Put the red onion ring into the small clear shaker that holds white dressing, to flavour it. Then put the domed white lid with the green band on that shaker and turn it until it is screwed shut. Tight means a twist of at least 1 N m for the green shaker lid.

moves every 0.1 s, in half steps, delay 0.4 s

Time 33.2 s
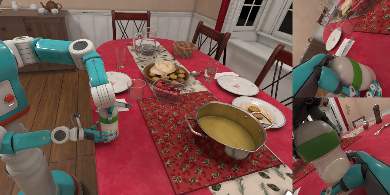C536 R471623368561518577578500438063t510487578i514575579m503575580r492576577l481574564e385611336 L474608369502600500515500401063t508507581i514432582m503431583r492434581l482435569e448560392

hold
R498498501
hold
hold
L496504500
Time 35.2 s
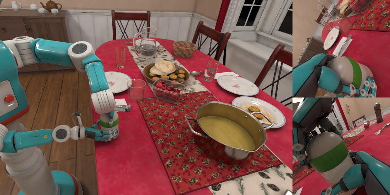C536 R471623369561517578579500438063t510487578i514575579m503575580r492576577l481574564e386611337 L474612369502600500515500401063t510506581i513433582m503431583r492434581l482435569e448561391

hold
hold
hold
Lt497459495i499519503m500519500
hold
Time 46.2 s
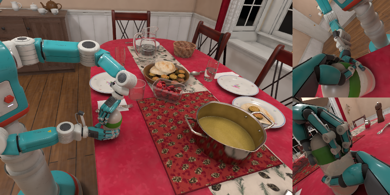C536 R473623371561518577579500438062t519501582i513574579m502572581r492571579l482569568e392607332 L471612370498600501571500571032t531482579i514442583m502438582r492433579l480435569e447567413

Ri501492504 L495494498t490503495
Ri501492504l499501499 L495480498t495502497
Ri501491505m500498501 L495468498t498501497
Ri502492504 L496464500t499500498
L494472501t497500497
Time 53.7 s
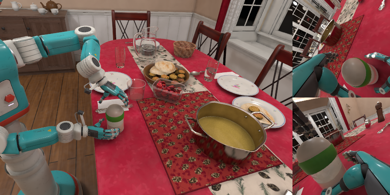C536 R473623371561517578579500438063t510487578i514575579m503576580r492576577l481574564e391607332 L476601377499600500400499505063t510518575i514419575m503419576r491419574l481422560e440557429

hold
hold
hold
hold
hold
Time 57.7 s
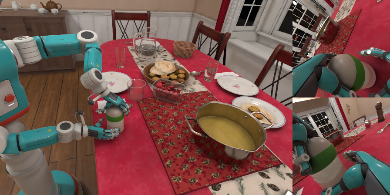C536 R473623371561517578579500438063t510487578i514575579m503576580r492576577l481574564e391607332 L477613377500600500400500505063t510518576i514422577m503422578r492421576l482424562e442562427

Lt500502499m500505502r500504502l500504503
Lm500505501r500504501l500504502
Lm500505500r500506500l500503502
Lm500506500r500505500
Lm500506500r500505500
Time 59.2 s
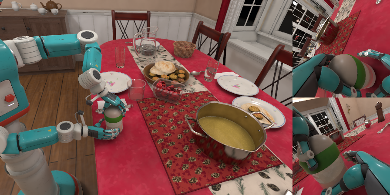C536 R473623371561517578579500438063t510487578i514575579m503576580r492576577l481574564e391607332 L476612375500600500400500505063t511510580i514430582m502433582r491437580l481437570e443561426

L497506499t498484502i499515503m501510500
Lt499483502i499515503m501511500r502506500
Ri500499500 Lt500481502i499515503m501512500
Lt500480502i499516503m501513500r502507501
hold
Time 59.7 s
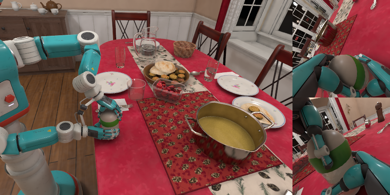C536 R473623371561517578579500438063t510487578i514576579m503576580r492576577l481574564e391608332 L473612370500600500400500505063t508510580i514430582m502433583r491436580l481437570e445561421

Lt500478502i499518503m501514500r502508501
Lt501477501i499519503
Lt501475501i499520503m501515499
hold
Lt501473501i498522503m501516499
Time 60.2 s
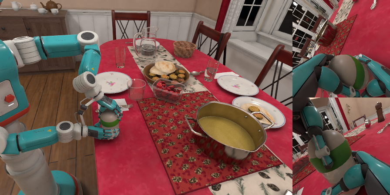C536 R473623371561517578579500438063t510487578i514575579m503576580r492576577l481574564e391607332 L473612370500600500400500505063t508509580i514430582m502433583r491436580l481437570e445561421

Lt501472501i498523503m501517499
Ri501499501 Lt501470500i498524503r502509501
hold
Lt501468500i498526503m501518499
Lt501466499i498527503m501519499
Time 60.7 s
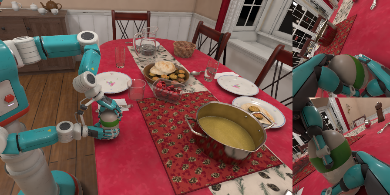C536 R473623371561517578579500438063t510487578i514575579m503576580r492576577l481574564e391607332 L473612370500600500400500505063t509509581i514430582m502433583r491436581l481437570e445561421

hold
Lt502464498i499529502
Lt502462498i499530502m501519499r502509500
Lt502460497m501520498r502510500
hold
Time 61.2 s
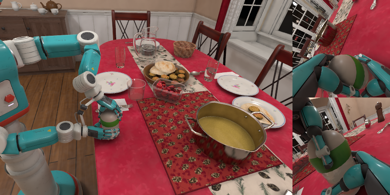C536 R473623371561517578579500438063t510487578i514575579m503576580r492576577l481574564e391607332 L473612370500600500400500505063t509508581i514430582m502433583r491436581l481437570e445561421

hold
Ri500498500
hold
hold
hold
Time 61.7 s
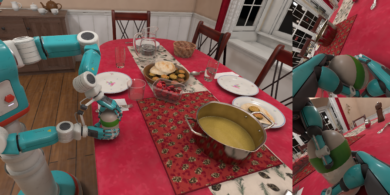C536 R473623371561517578579500438063t510487578i514575579m503576580r492576577l481574564e391607332 L473612370500600500400500505063t509509581i514431582m502433583r491436581l481437570e445561421

hold
Ri500501500
hold
L496504500
hold
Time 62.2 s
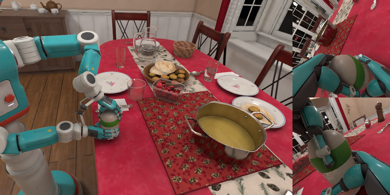C536 R473623371561517578579500438063t510487578i514574579m503576580r492576577l481574564e391607332 L473612370500600499400500505063t509509581i514431582m502434583r491437581l481437570e445561421

Ri499500501
hold
hold
Ri500497501 Li498529501m502520498r502511500
Ri500496501
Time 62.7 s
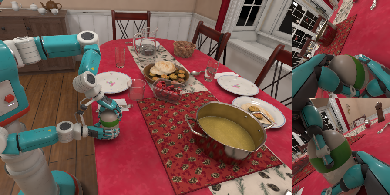C536 R473623371561517578579500438063t510487578i514575579m503576580r492576577l481574564e391607332 L473612370500600500400500505063t509509581i514431582m502434583r491437581l481437570e445561421

Ri500496501
hold
hold
Ri501499500
hold
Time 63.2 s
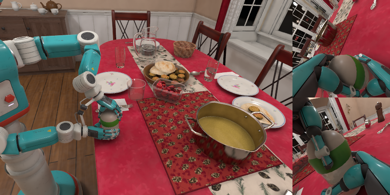C536 R473623371561517578579500438063t510487578i513575579m503576580r492576577l481574564e391607332 L473612370500600500400500505063t509509581i514432582m502434583r491437581l481437570e445561421

Ri501500500
hold
hold
hold
Lt500459497m502520499r503510500
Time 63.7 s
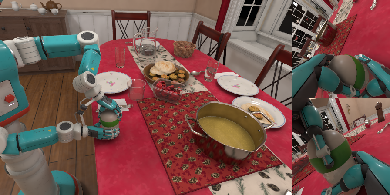C536 R473623371561517578579500438063t510487578i514574579m503576580r492576577l481574564e391607332 L473612370500600500400500505063t510509581i514432582m502434583r491437581l481437570e445561421

Ri500501500
hold
hold
hold
Ri499499500
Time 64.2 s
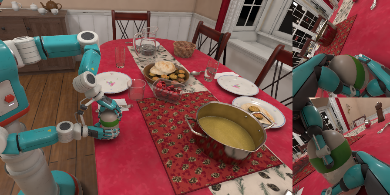C536 R473623371561517578579500438063t510487578i514574579m503576580r492576577l481574564e391607332 L473612370500600500400500505063t510509581i514432582m502433583r491437581l481437570e445561421

hold
hold
hold
hold
Ri500500501
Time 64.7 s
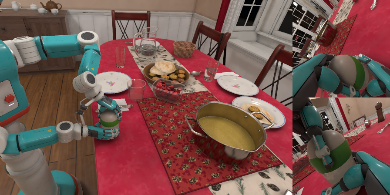C536 R473623371561517578579500438063t510487578i514576579m503576580r492576577l481574564e391607332 L473612370500600500400500505063t509509581i514432582m503433583r491437581l481437570e445561421

hold
Ri501499501 Li498528502
hold
Ri501497501
hold
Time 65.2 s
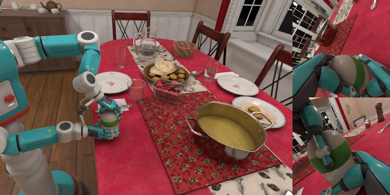C536 R473623371561517578579500438063t510487578i513575579m503576580r492576577l481574564e391607332 L473612370500600500400500505063t509509581i514432582m503433583r491436581l481437570e445561421

hold
hold
Ri500499500
hold
hold
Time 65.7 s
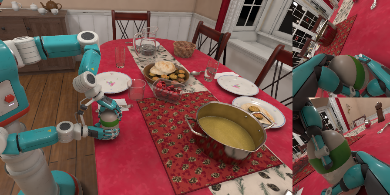C536 R473623371561517578579500438063t510487578i514575579m503576580r492576577l481574564e391607332 L473612370500600500400500505063t508509580i514431582m503433583r491437581l481437570e445561421

hold
hold
Lt502459497
Ri499500500
hold
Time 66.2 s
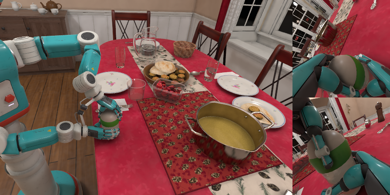C536 R473623371561517578579500438063t510487578i514574579m503576580r492576577l481574564e391608332 L473612370500600500400500505063t508509580i514431582m503434583r491437581l481437570e445561421

hold
hold
hold
Ri501500500
hold
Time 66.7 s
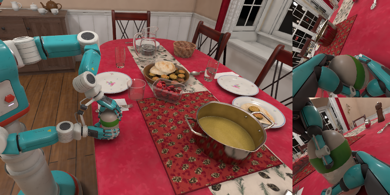C536 R473623371561517578579500438063t510487578i513575579m503576580r492576577l481574564e391608332 L473612370500600500400500505063t509509581i514431582m503434583r491437581l481437570e445561421

hold
hold
hold
Ri500501500
hold
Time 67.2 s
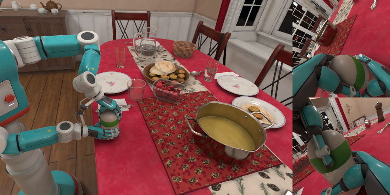C536 R473623371561517578579500438063t510487578i514575579m503576580r492576577l481574564e391607332 L473612370500600500400500505063t509509581i514431582m503434583r491437581l481437570e445561421

hold
Ri500499501
hold
hold
Ri500498501
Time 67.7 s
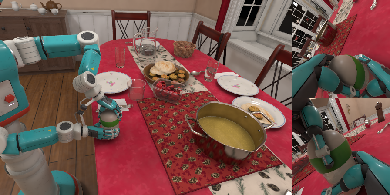C536 R473623371561517578579500438063t510487578i514576579m503576580r492576577l481574564e391607332 L473612370500600500400500505063t509509581i514431582m503434583r491437581l481437570e445561421

hold
Ri500497501
hold
hold
Li498530501m501519498
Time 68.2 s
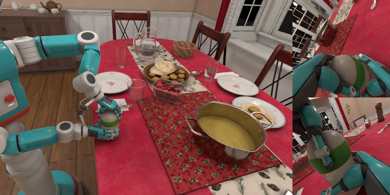C536 R473623371561517578579500438063t510487578i514577579m503576580r492576577l481574564e391607332 L473612370500600500400500505063t509509580i514431582m503434583r491437581l481437570e445561421

hold
hold
hold
Ri500499500
hold
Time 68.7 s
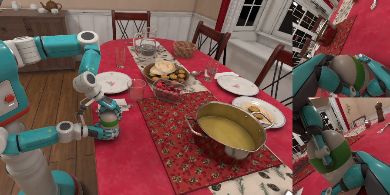C536 R473623371561517578579500438063t510487578i514575579m503576580r492576577l481574564e391607332 L473612370500600500400500505063t509509580i514431582m503434583r491437581l481437570e445561421

hold
hold
hold
hold
hold
